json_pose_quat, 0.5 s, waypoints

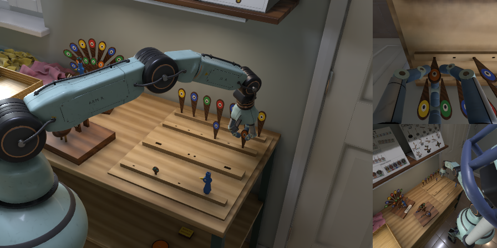R 657 -344 88, 24 1 -97, 48 87 12, 21, tips 0 -19 146, 17 10 146, -16 9 147. Base. Camera -496 -694 919, 74 38 -56, 47 -88 3
{"arm": {"position": [0.657, -0.344, 0.088], "rotation": [0.114, 0.255, 0.960, 0.034], "gripper": 0.021, "thumb": [0.000, -0.019, 0.146], "index": [0.017, 0.010, 0.146], "middle": [-0.016, 0.009, 0.147]}, "base": [0.000, 0.000, 0.000]}

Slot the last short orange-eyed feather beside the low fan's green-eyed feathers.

{"arm": {"position": [0.658, -0.344, 0.077], "rotation": [0.113, 0.254, 0.960, 0.030], "gripper": 0.005, "thumb": [0.000, -0.011, 0.147], "index": [0.009, 0.006, 0.147], "middle": [-0.007, 0.004, 0.147]}, "base": [-0.001, 0.000, 0.000]}
